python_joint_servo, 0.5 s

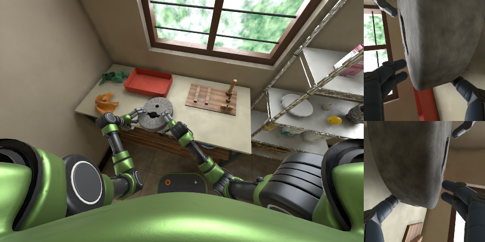R joints -40 -2 107 -10 -75 3, 524 107 85, 80 50 -33, 20 29 93, 65, tips 0 -45 145, 12 38 146, -12 37 146. L joints 29 1 105 28 -92 -77, 548 273 86, 63 -70 -34, -12 34 -93, 65, tips 0 45 145, 12 -38 146, -12 -37 146. Torso joints 567. Base. Camera 98 1 796, 49 0 -87, 0 -100 0
right.servo_j([-0.702, -0.036, 1.869, -0.170, -1.312, 0.059])
right.gripper.move(0.065)
right.move_thumb(0.000, -0.045, 0.145)
right.move_index(0.012, 0.038, 0.146)
right.move_middle(-0.012, 0.037, 0.146)
left.servo_j([0.502, 0.010, 1.826, 0.491, -1.601, -1.352])
left.gripper.move(0.065)
left.move_thumb(0.000, 0.045, 0.145)
left.move_index(0.012, -0.038, 0.146)
left.move_middle(-0.012, -0.037, 0.146)
torso.move(0.567)
base.move(0.000, 0.000, 0.000)

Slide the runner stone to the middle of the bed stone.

right.servo_j([-0.721, -0.100, 1.942, -0.179, -1.329, 0.075])
right.gripper.move(0.066)
right.move_thumb(0.000, -0.043, 0.146)
right.move_index(0.012, 0.040, 0.146)
right.move_middle(-0.012, 0.040, 0.147)
left.servo_j([0.567, -0.005, 1.851, 0.503, -1.641, -1.402])
left.gripper.move(0.066)
left.move_thumb(0.000, 0.042, 0.145)
left.move_index(0.012, -0.041, 0.146)
left.move_middle(-0.012, -0.040, 0.146)
